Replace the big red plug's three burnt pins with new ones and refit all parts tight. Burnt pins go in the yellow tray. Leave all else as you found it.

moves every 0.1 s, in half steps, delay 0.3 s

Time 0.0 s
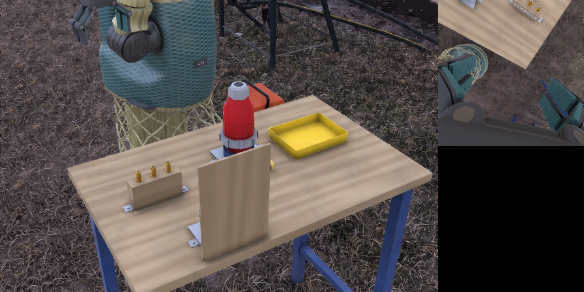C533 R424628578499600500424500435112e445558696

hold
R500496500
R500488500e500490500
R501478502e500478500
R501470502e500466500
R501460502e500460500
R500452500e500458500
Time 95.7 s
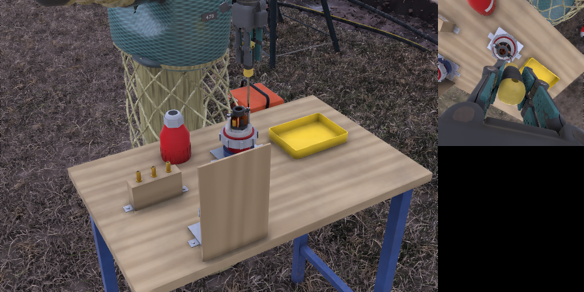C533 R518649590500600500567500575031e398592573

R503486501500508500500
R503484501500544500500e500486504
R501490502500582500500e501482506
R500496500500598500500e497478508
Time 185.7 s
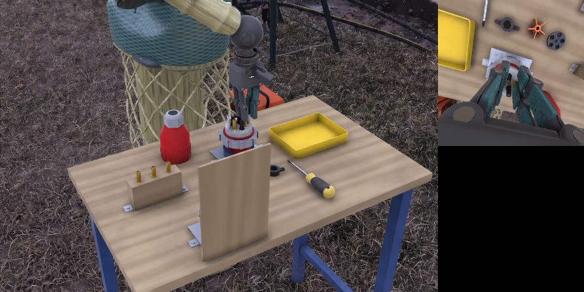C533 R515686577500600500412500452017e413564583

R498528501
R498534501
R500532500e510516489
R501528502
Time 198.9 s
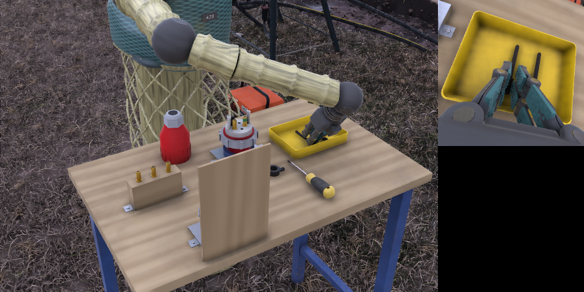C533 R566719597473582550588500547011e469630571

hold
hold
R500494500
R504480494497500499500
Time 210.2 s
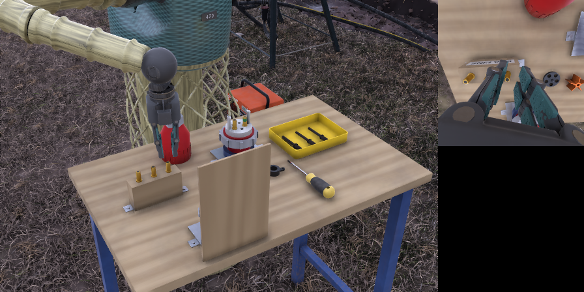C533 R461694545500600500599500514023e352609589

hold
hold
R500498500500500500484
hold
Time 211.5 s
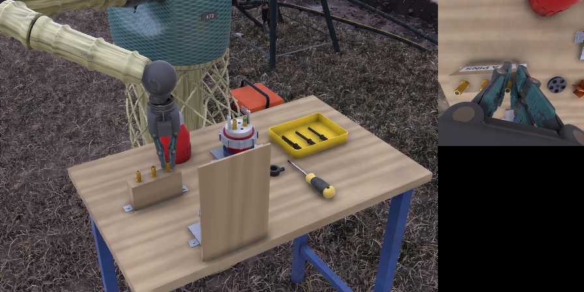C533 R461701545500600500599500515011e353610588

R501470502e495500504
R501442502e493494508
R501418502e492482510
R503404501e493478510
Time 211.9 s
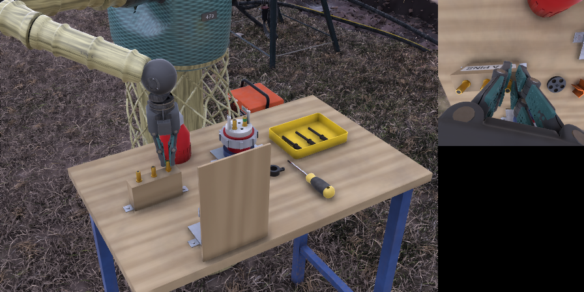C533 R461699545500600500599500515011e353610589

R503406503e495476509
R509424509e502480504
R520442520
R547458547501502502500
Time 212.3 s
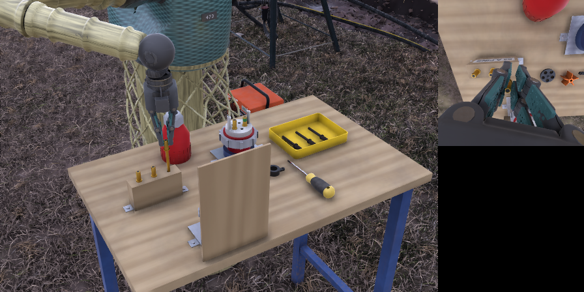C533 R461681546500600500599500514011e350608591

R573468574501504502500
R587474590500504500500e555462475
R591476595500506500500e562464472
R592480597502506499500
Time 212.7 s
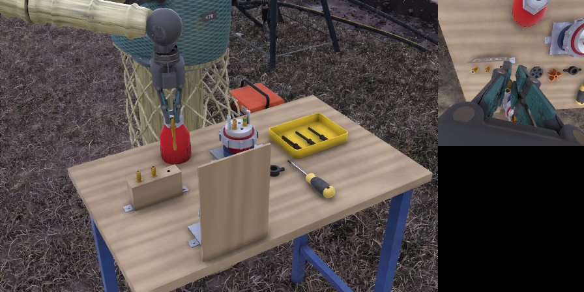C533 R470669555499600500599501513011e355600589

R591482595502504499500
R590482593502504499500e583454475
R588484592502506499500e586460476
R571496575e575468481
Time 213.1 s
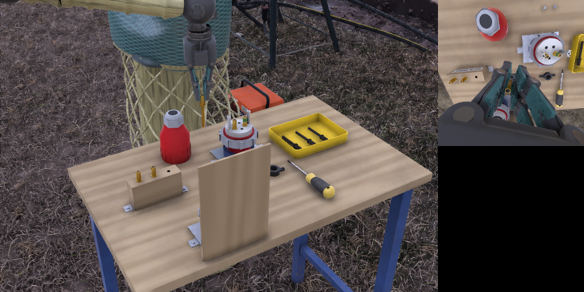C533 R490665576499600499600501509011e371590583

R553512553501502497500e560480486
R528536529501502497500e534502487
R509552509e518518487
R500554500e508522490
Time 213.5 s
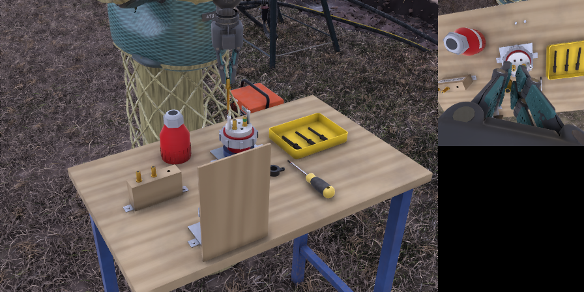C533 R505664592499600500600501506011e388582579

R500546500e507520490
R501526502
hold
R501500502
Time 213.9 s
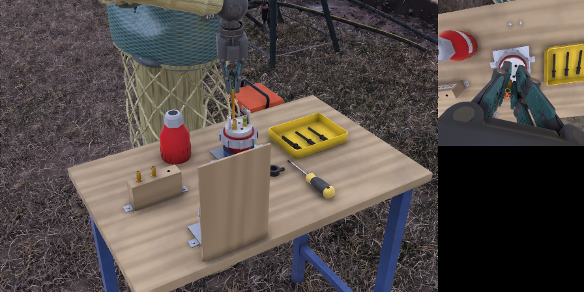C533 R506675593500600500600500506011e391586577

hold
R500500500
R499502498
R497506499
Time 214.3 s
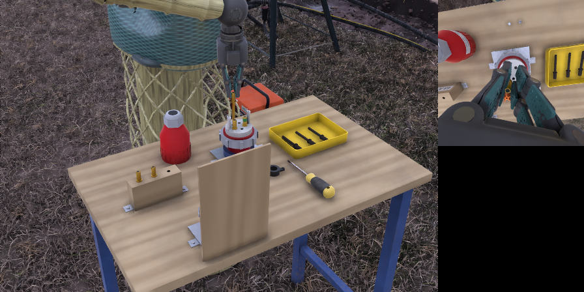C533 R506676593500600500600500506011e391587576

R498508501
R500508500
R500508500
R501508502
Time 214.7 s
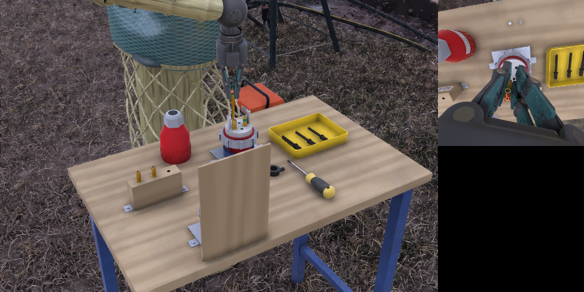C533 R506677593500600500600500506011e391587576

hold
hold
hold
R500514500
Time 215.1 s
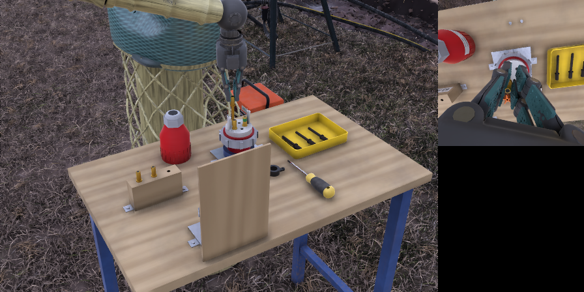C533 R506679593500600500600500506011e391588576

R500532500
R500550500e508524490
R503558501e514528487
R501552502e513524490
R500536500e510516493
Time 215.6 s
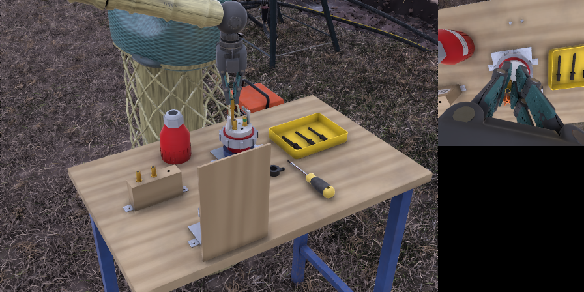C533 R506682593500600500600500506011e392589575

R500522500e505510496
R501514502e505508498
hold
R500502500
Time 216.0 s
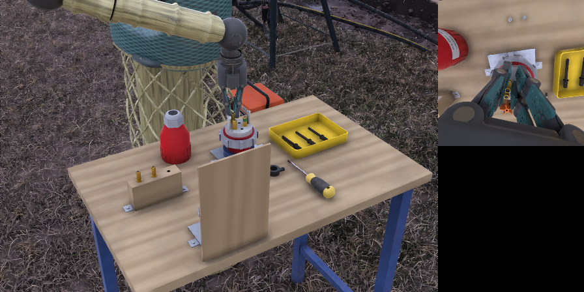C533 R506694593500600500600500506011e395594573

hold
hold
hold
hold
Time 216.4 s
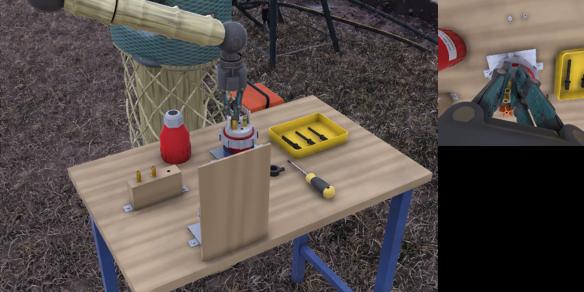C533 R506695593500600500600500506011e395595573

R500500500500500500510
R500500500500500500509
hold
R501500502
R501490502
R501474502
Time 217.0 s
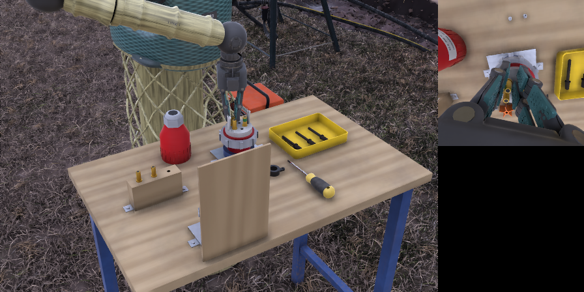C533 R506695593500600500600500506020e395595573

R501458502
R501446502
R492450493498498501500e479484512
R476466480494496501500e464496512
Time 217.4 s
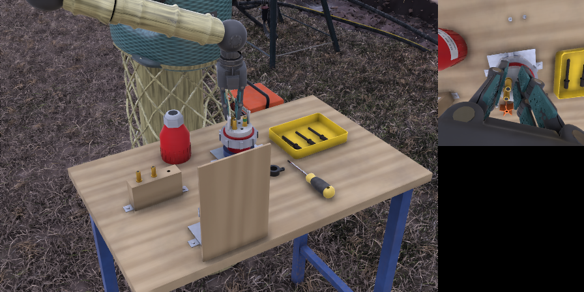C533 R506693593500600500600500506020e394593573

R450482461487492499503e438504519
R424492440479488498503e408514529
R409498429477484497500e388530538
R403502426476484496500e378542546
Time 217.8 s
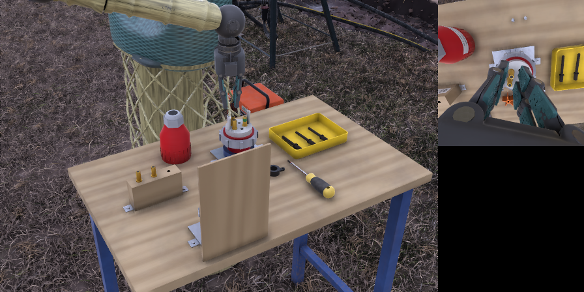C533 R502683590500600496600500508021e385590577

R402506424474484496500e379550553
R404510423474484496500e380562559
R404518425473484495500e383576566
R407528426475484494500e390582572
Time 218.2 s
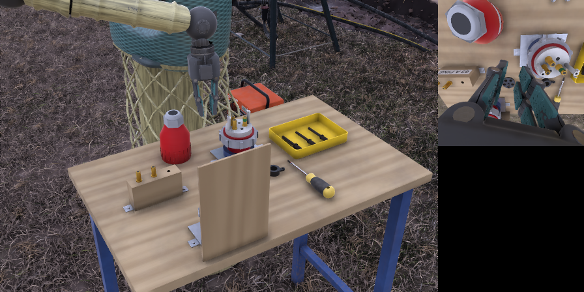C533 R485682576504598482598499518023e366596584

R411538429475484494500e400584576
R415546433477486493500e410588578
R430540446481488493500e430576569
R450528463485492496500
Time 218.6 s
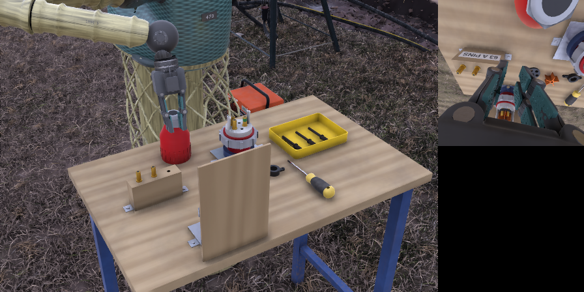C533 R462687557513592464595499532023e335616602

R475516478491496500500
R492506493
hold
hold
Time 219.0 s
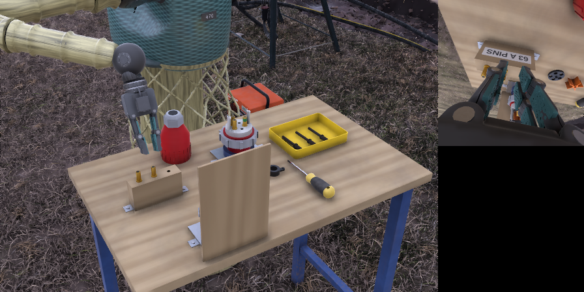C533 R449694548519587455592500539023e325627613

hold
R504512494499500498500
R507524486
R508530483
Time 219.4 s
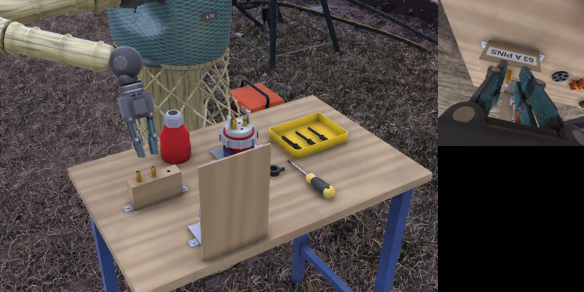C533 R447695547519587454592501539023e324628614

R508530483
R508526488
R506518493
R503508497
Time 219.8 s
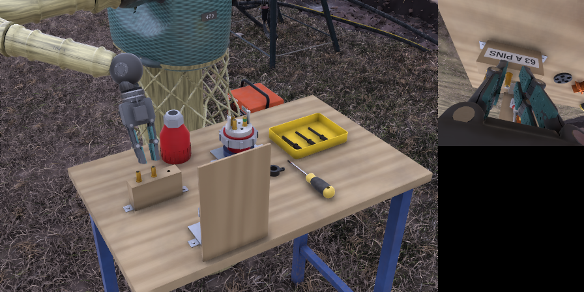C533 R448700544520586454592500539023e326627612

R502500499
hold
R501498502500498500484
hold
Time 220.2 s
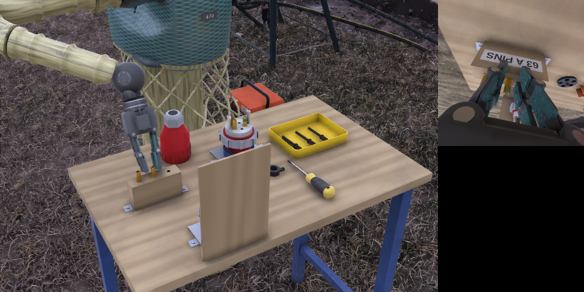C533 R449704542520586454592500539023e328625609

R500498500
hold
hold
hold
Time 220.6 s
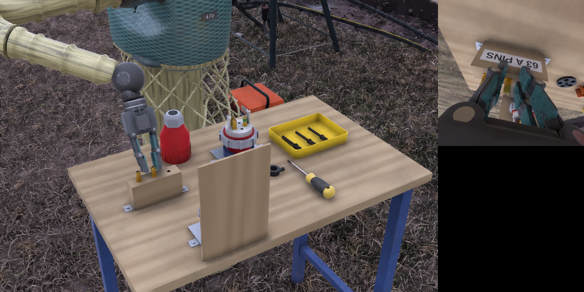C533 R449704542520586454592500540023e328625609

hold
hold
hold
hold
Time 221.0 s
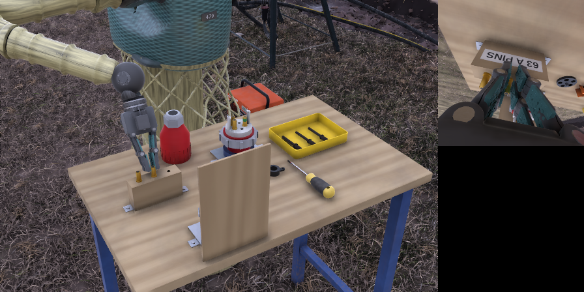C533 R449704542520586454592500540011e328625609

R503486501
R503468501
R501440502
R501416502
R501402502
R503404503
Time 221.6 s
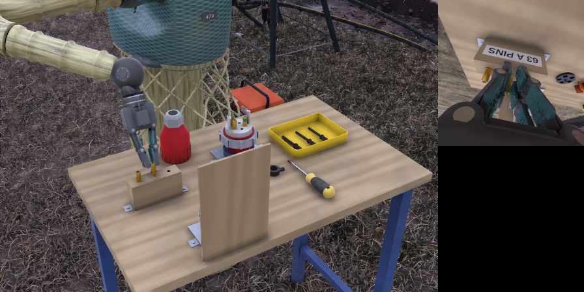C533 R449697542520586454592500540011e327625610

R513420509500504500500
R528438523500506500500
R555450548501510502500
R581456571501514502500
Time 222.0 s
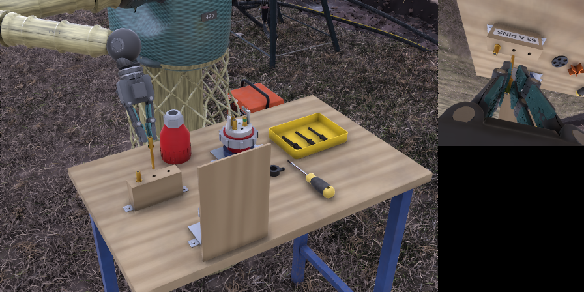C533 R450679542520586454592500540011e325625612

R595462584501518502500e581416432
R600470589500518500500e598410431
R600480589500518500500e614410431
R596488586500518500500e628412433
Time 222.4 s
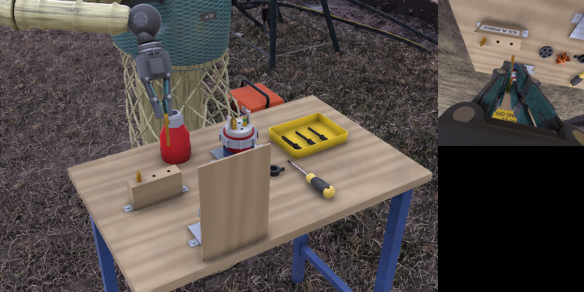C533 R465667556515587452596500529011e338609601

R593496583502518499500e636418441
R592496581502518499500e642424449
R590496582503518501500e649432456
R590498582500516500500e656440467
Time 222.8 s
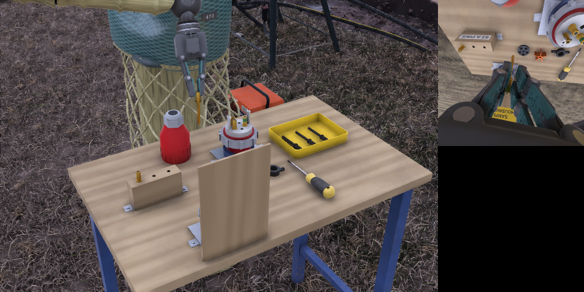C533 R486665575508586450599500515011e365590586

R583504572500514500500e645452476
R567516560502512499500e624472483
R544530539502510499500e587494485
R519548518e552516485
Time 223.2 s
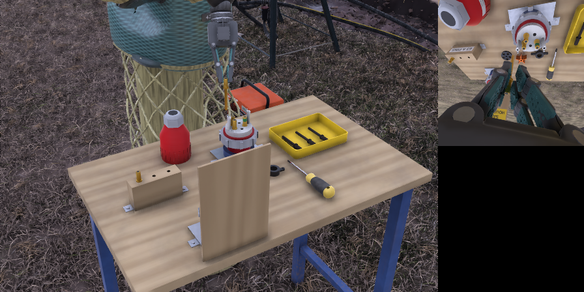C533 R505665592501586449600501503011e399576579

R504556505e526526486
R498552501e516528486
R498536501
hold
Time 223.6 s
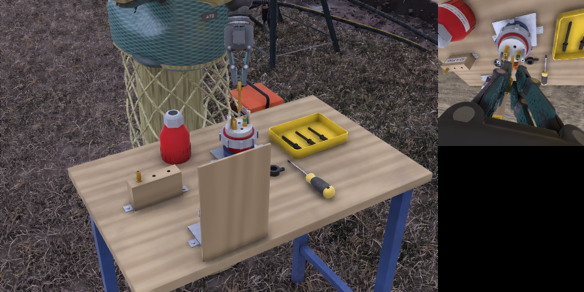C533 R512672598499586450600500498011e412576576

R501502502
hold
hold
R500500500
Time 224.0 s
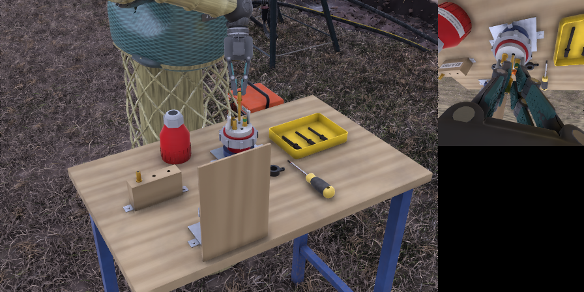C533 R511679598499587450600500499011e415581574

R499504498
R499508498
R500508500
R500508500
R501508502
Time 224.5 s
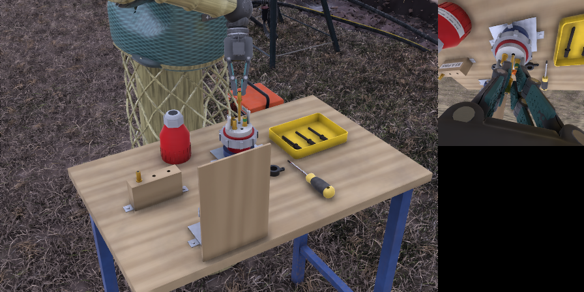C533 R511680597499587450600500499011e415581574

hold
hold
R500500500
hold
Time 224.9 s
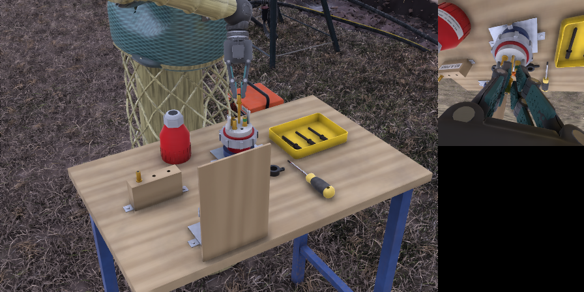C533 R511681597499587450600500499011e415582574

hold
R501514502
R501532502e511520491
R501550502e518534485
R500558500e522538486
R500552500e519530489
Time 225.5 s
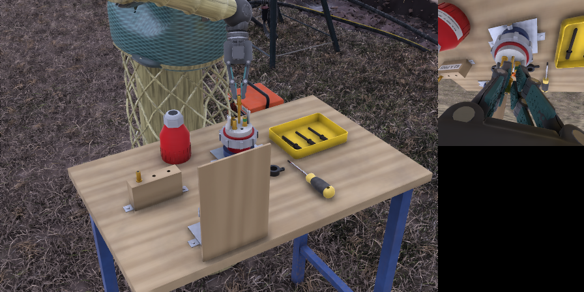C533 R511683597499587450600500499011e416582573

R501538502e511524491
R501524502
R500514500
R500508500
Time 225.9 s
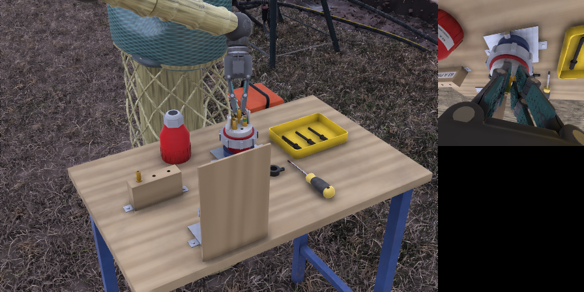C533 R511694597499587450600500499011e420589571

hold
hold
R500500500500500500500
hold
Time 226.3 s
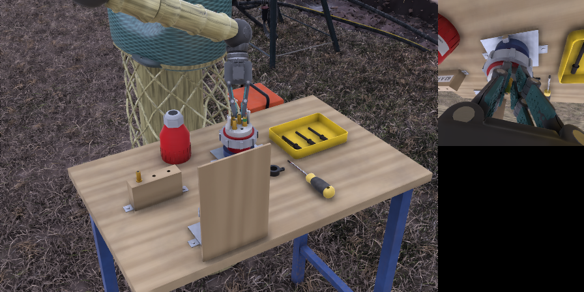C533 R511698597499586449600500499011e421592570

hold
hold
R500500500500500500510
R500500500500500500505
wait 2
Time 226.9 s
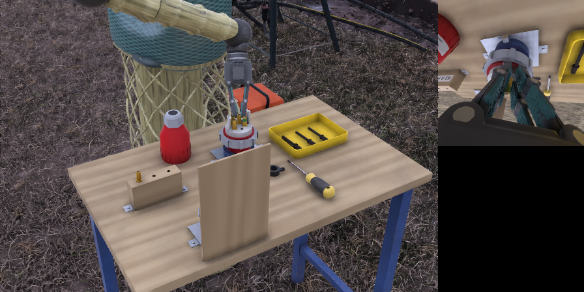C533 R511698597500586449600500499011e422592570

R502494504
R501480513503500501500
R500460520
R499438518500500500500e486464513
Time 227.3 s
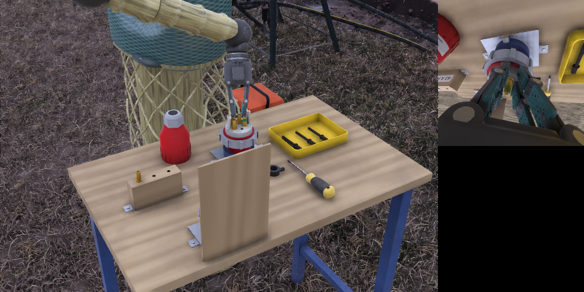C533 R511698597500586449600500499016e421592570

R498432510500502500500e478464514
R493446499502508499500e474474512
R482468480504520500506e468488508
R461488454509542500500e448508502
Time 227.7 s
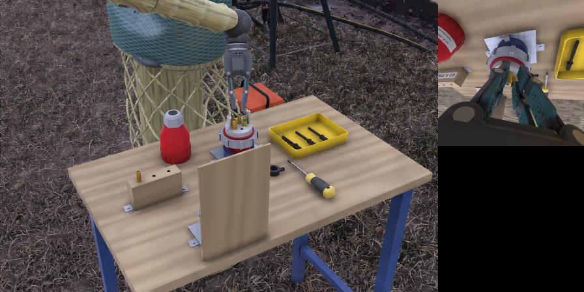C533 R511690600499586450600500499016e420586572

R441502432514562498500e426524501
R424510416516578493500e408534505
R418514406516586491500e396540508
R416516402515590489500e394546513
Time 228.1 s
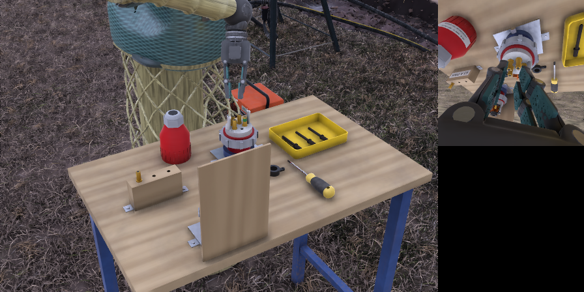C533 R507681596492588454598500482022e412583573

R417516404514590487500e395546519
R417514404510590484500e397546525
R417514404506590484500e399546528
R416514402503588483500e409542532
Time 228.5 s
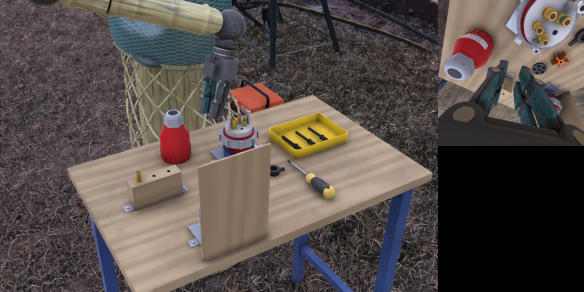C533 R487685573475595480562500422022e384595576

R418514401500588480500e414540537
R419514403495588480500e418544537
R420514407494586483500e427536538
R425514413492580486500e442530533
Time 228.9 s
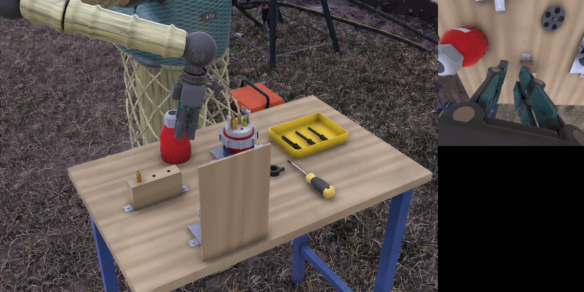C533 R468688552482598501499501400022e363604583

R440510426491566489500e455526527
R462504449492544493500
R479502472494524496500
R493500490496510500500
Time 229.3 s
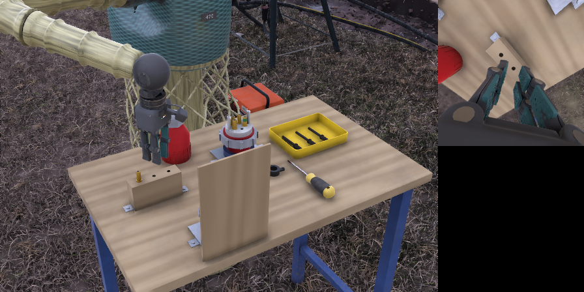C533 R451692532497600504440501420022e350612590

hold
hold
R503498501
hold
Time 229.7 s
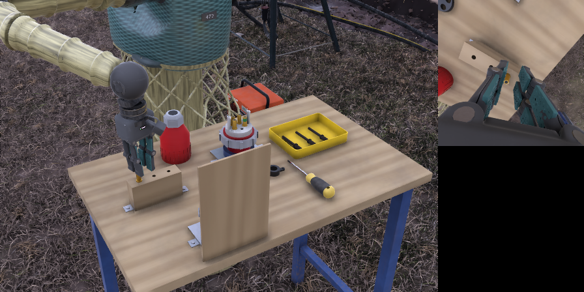C533 R446692526500600501427501432022e348613592

hold
R503498501
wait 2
R502520504
R501540506
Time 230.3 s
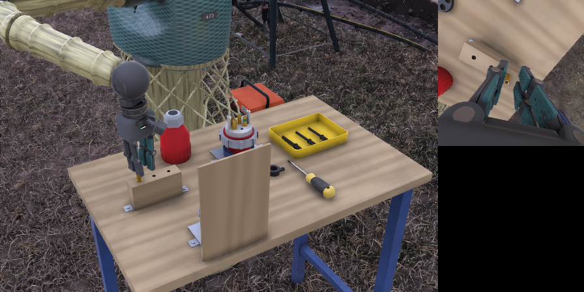C533 R447692526500600500427500431022e348612592

R500542504
R501532502
R501516502
hold
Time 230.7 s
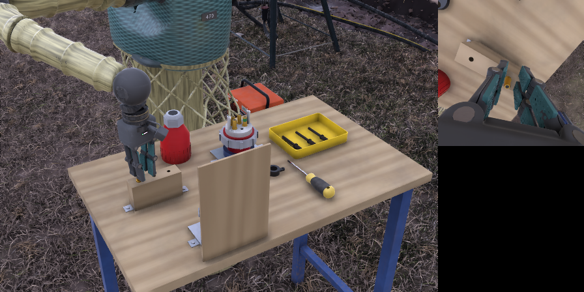C533 R447698527500600500427500431022e348613591

R501498502
R501498502499500498485
hold
hold
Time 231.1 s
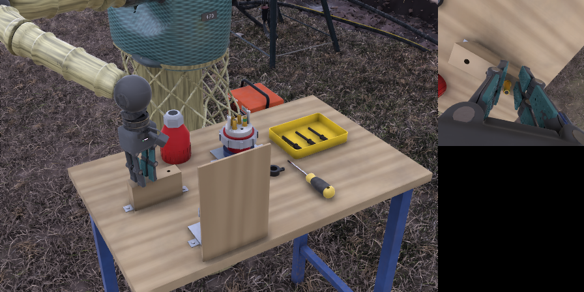C533 R447701527500600500427500431022e349614591

hold
hold
R501498502501500502496
hold
hold
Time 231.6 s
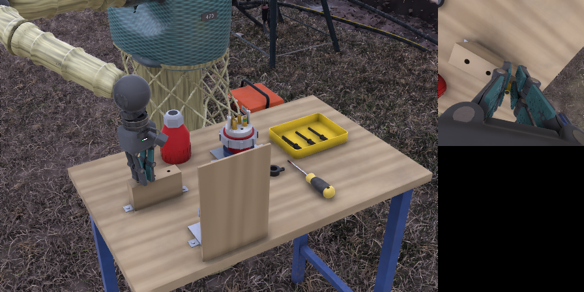C533 R447701527501600500427500431011e348614591

R503488501
R503472501
R501446502e489494509
R500422500e491492509
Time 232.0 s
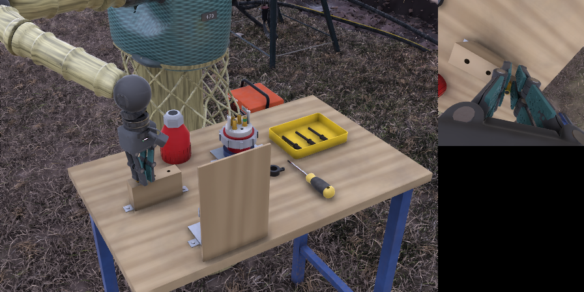C533 R447701527500600501427500431011e349614591

R500408500
R503408501
R507424506
R516440510500502500500
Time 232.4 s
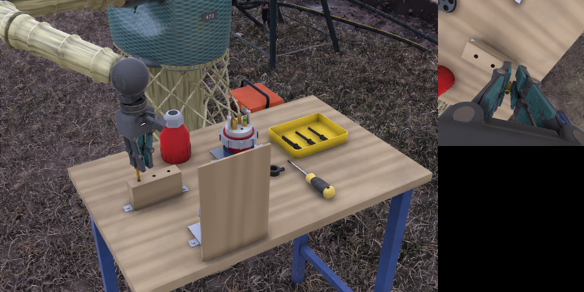C533 R446688526500600500427500431011e347613592

R542456529500506500500
R569466550500508500500e531480481
R590476567501508502500e541478475
R599482574500510500500
